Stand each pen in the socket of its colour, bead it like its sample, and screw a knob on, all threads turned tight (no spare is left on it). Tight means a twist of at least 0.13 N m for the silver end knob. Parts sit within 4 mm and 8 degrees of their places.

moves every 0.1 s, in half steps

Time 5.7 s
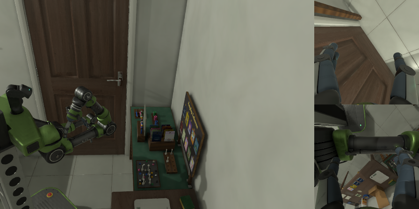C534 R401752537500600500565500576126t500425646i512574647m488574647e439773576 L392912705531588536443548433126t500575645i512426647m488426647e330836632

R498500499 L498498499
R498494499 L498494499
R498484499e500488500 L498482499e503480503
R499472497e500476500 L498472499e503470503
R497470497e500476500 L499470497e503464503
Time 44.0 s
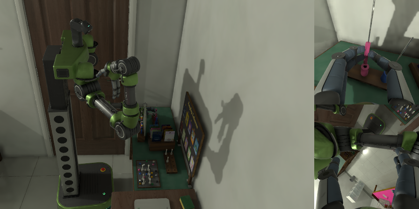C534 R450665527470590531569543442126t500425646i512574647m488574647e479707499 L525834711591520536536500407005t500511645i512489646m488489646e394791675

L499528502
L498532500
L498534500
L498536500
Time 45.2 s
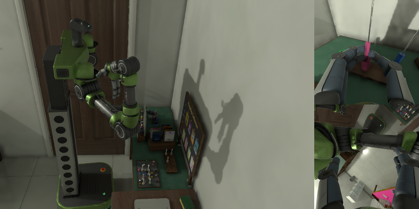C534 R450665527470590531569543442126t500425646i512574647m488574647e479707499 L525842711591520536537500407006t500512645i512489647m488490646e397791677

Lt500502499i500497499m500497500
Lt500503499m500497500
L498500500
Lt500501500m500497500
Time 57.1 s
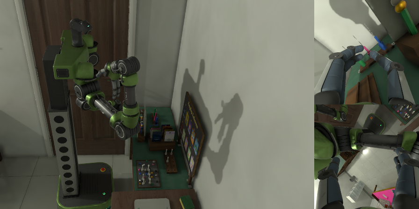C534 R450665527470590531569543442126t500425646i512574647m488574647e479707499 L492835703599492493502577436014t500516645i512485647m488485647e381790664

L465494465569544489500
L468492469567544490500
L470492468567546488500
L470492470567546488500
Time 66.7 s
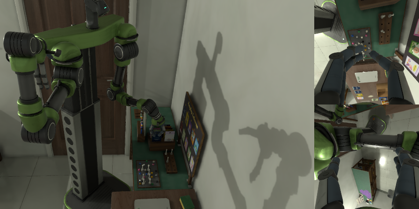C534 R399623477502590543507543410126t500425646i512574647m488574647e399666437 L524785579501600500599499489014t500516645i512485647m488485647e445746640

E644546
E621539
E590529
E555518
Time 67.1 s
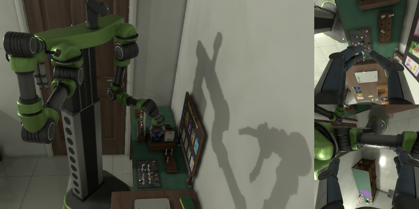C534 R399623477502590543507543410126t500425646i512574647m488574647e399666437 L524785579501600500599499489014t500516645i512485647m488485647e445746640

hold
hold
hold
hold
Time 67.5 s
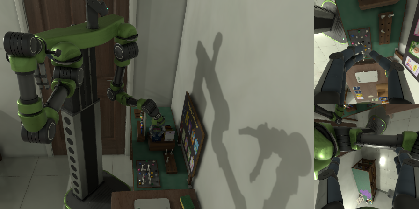C534 R399623477502590543507543410126t500425646i512574647m488574647e399666437 L524785579501600500599499489014t500516645i512485647m488485647e445746640

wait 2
L496518500500498500500m500501500
L493538497500496500500t500499500i500501500
L486572492500494500500
L481596488500492500500
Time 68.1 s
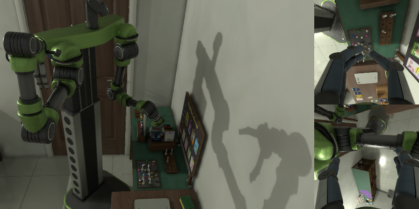C534 R399623477502590543507543410126t500425646i512574647m488574647e399666437 L523790578501600500600499491013t500516645i512485647m488486647e445746641

L476616485500490500500
L475626483500490500500
L473630482497490501500
L476630481497490501500
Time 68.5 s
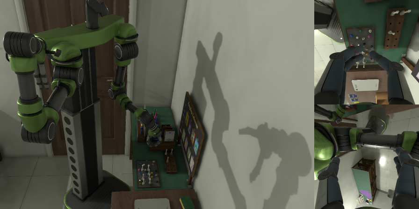C534 R399623477502590543507543410126t500425646i512574647m488574647e399666437 L520807576500600501600500496012t500515645i512486647m488486647e447746643

L477630483497490501500
L480624487500490500500
L484606491
L491582496
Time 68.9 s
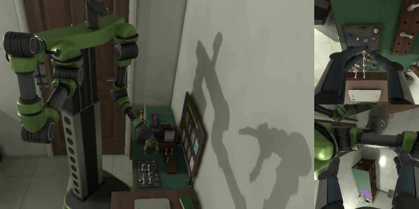C534 R399623477502590543507543410126t500425646i512574647m488574647e399666437 L516829573500600500600500502012t500515645i512486647m488486647e452747640

L496550500
hold
L498508504
hold
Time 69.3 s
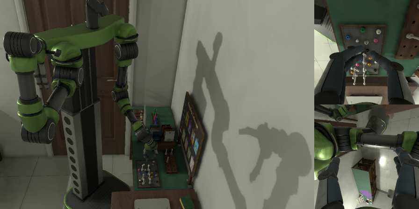C534 R399623477502590543507543410126t500425646i512574647m488574647e399666437 L516835573500600500600500502012t500515645i512486647m488486647e453748638

hold
L502512501
L504526502
L504542502
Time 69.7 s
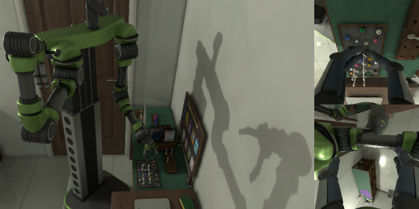C534 R399623477502590543507543410126t500425646i512574647m488574647e399666437 L516837572500600500600500502012t500515645i512486647m488486647e454748638

L504554502
L502560501
L499562502
L499556502
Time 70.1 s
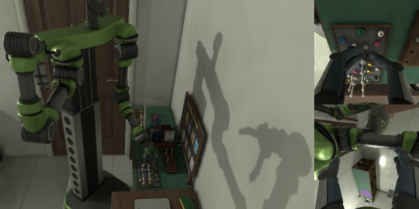C534 R399623477502590543507543410126t500425646i512574647m488574647e399666437 L517847572500600500600500502012t500515645i512486647m488486647e456749634

L499552502
L499546502
L499540502
L499528502
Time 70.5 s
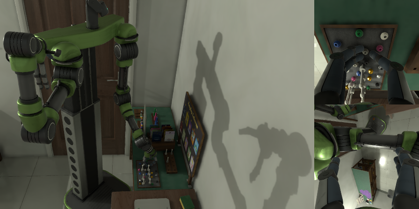C534 R399623477502590543507543410126t500425646i512574647m488574647e399666437 L516855572500600500600500502012t500515645i512486647m488486647e458749630

hold
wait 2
Lt500501500
hold
Lt500497500i500504500m500504500
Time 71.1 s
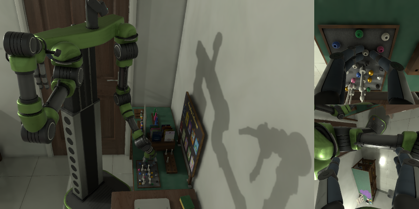C534 R399623477502590543507543410126t500425646i512574647m488574647e399666437 L516855572500600500600500502012t500515645i512486646m488486646e459749630

Lm500505500
Lt500496500i500505500
L501504503t500496500i500506500m500505500
Lt500501500m500506500
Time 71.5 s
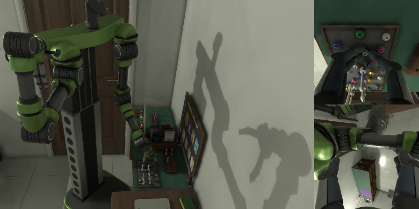C534 R399623477502590543507543410126t500425646i512574647m488574647e399666437 L516855572500600500600500502007t500512645i512488647m488488647e459749630

Lt500501500i500501499
Lm500507499
Li500500499m500508499
hold
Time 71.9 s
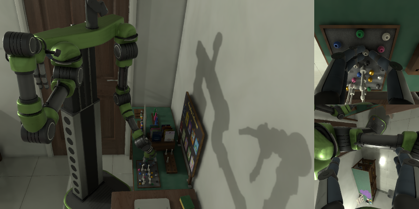C534 R399623477502590543507543410126t500425646i512574647m488574647e400666437 L516855572499600500600501502008t500514646i512488647m488488648e459749630

Lt500498499i500501499m500504498
L503502503
L504484502i500502500
L503460503m500504499
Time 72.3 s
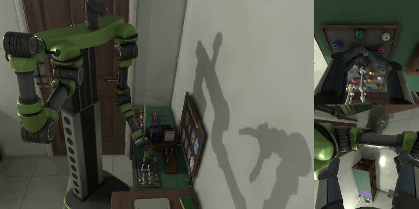C534 R399623477502590543507543410126t500425646i512574647m488574647e400666437 L516855573499600500600501502007t500513645i512488646m488490647e459749630

L502426501m500502500
L498400504m500501500
L498382510499498502500
L499374522502494505500
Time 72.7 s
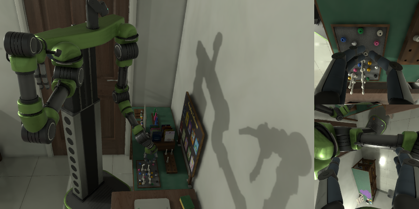C534 R399623477502590543507543410126t500425646i512574647m488574647e399666437 L517842573500600500600500502006t500513645i512489647m488490647e455748636

L503374554508484517500
L508376588515476526500
L510382619519468532500
L511386637517464531500
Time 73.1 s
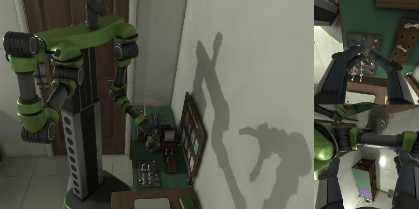C534 R399623477502590543507543410126t500425646i512574647m488574647e399666437 L517824581491600504599508511006t500513645i512489647m488490647e448747639

L510394648516460529500
L511404657516456524500
L513420667513452521500
L517436673512448518500
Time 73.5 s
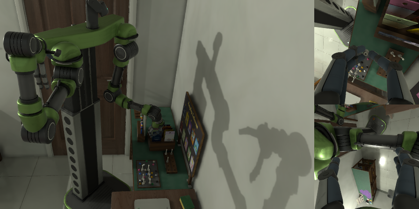C534 R399623477502590543507543410126t500425646i512574647m488574647e399666437 L519806607474596508591522536006t500513645i512489647m488490647e440746634

L523458680510444513500
L528478684507444509500
L529500686505444504500
L531514687503448499500
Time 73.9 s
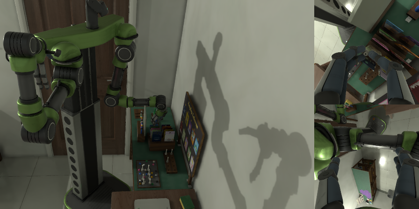C534 R399623477502590543507543410126t500425646i512574647m488574647e399666437 L523801634466594501574526562006t500513645i512489647m488490647e443747622

L528524688501452494500
L524530687501456487500
L517532688503458482500
L513530688506460476500
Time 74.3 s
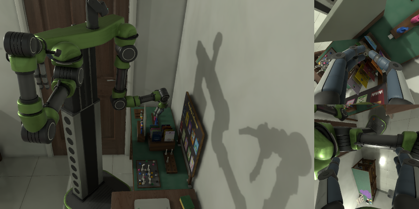C534 R399623477502590543507543410126t500425646i512574647m488574647e399666437 L527805662471596493558523578006t500513645i512489647m488490647e454749618

L504526689510462472500
L498520686513466469500
L491514683519468467500
L487510673519470467500
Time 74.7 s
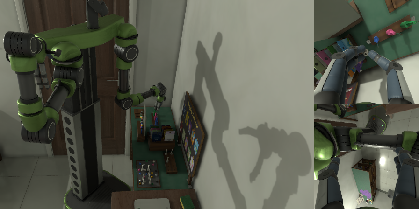C534 R399623478502590543507543410126t500425646i512574647m488574647e399666437 L528808690488599493544511589006t500513645i512489647m488490647e463750621

L488518640516478474500
L493524603512486483500
L495524561
hold
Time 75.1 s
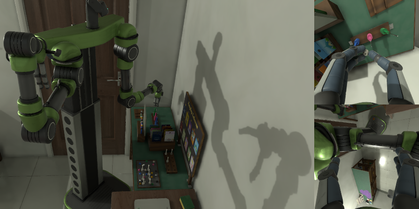C534 R399623478502590543507543410126t500425646i512574647m488574647e399666437 L527811709500600499536501593006t500513645i512489647m488490647e467750626

hold
hold
hold
hold
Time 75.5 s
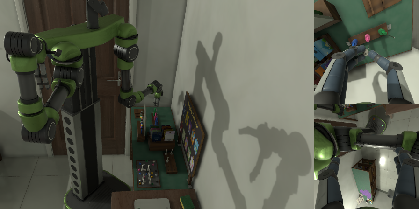C534 R399623477502590543507543410126t500425646i512574647m488574647e399666437 L527812710500600500535500594006t500513645i512489647m488490647e467750627

L500508511494500498500
L501516518491500496500
L501518518491500496500
L502518512
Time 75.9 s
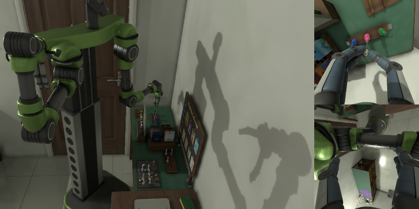C534 R399623478502590543507543410126t500425646i512574647m488574647e399666437 L528814711502600497535502594006t500513645i512489647m488490647e469749629

L499514506
L498514504
L497514501
L499518502
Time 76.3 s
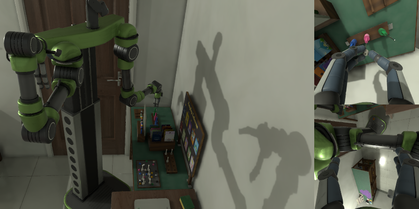C534 R399623478502590543507543410126t500425646i512574647m488574647e399666437 L528816712502600496535503593006t500513645i512489647m488490647e469749629

L499530502
L499544502
L497560503
L497570503
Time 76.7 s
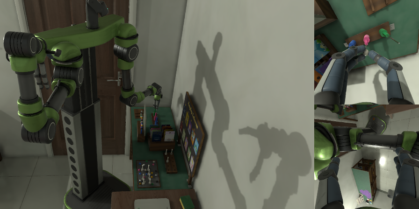C534 R399623478502590543507543410126t500425646i512574647m488574647e399666437 L528822712502600496535503593006t500513645i512489647m488490647e470749630

L497570503
L497562501
L497542501
L497524501
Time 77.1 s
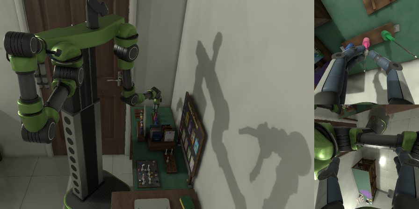C534 R399623478502590543507543410126t500425646i512574647m488574647e399666437 L527832712502600496535503593006t500513645i512489647m488490647e472749632

hold
hold
hold
hold
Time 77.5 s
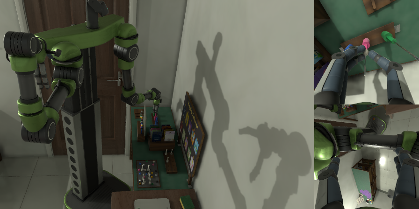C534 R399623478502590543507543410126t500425646i512574647m488574647e399666437 L527833712502600496535503593006t500513645i512489647m488490647e472749633

hold
hold
L499502502
hold
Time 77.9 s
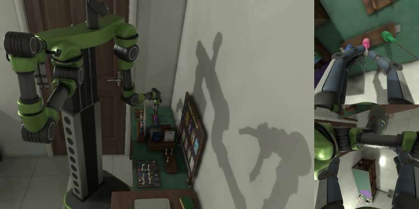C534 R399623478502590543507543410126t500425646i512574647m488574647e399666437 L527833712502600496535503593006t500513645i512489647m488490647e472749633

hold
hold
Lt500499500
Lt500499500i500501500m500500501
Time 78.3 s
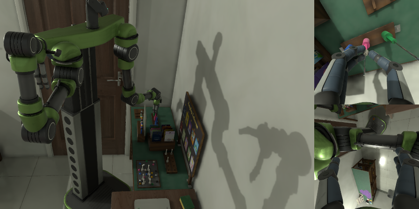C534 R399623477502590543507543410126t500425646i512574647m488574647e399666437 L527833712502600496535503593006t500513645i512489647m488490647e472749633

Lt500502500i500498500m500498500
Lt500503500i500497500m500497500
hold
Lt500501500
L503492499t500499500i500499500m500497500
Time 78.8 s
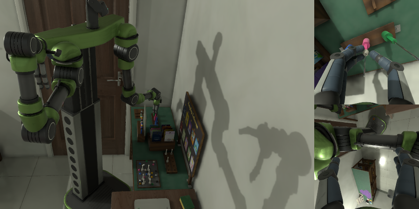C534 R399623478502590543507543410126t500425646i512574647m488574647e399666437 L527833712502600496535503593012t500516645i512486647m488488647e472749633

L510476498t500499500
L529458484497502501500
L552438466495504502500
L556420441490510502500t500501500
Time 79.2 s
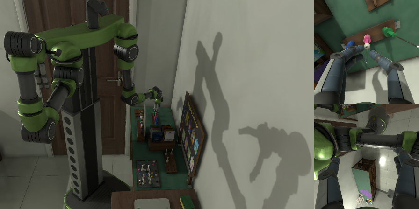C534 R399623478502590543507543410126t500425646i512574647m488574647e399666437 L531828710502600495536504593012t500515645i512486647m488485647e472749632

L538400416488514503500
L512392390487518505500
L495398369486518507500
L485412352488518508500
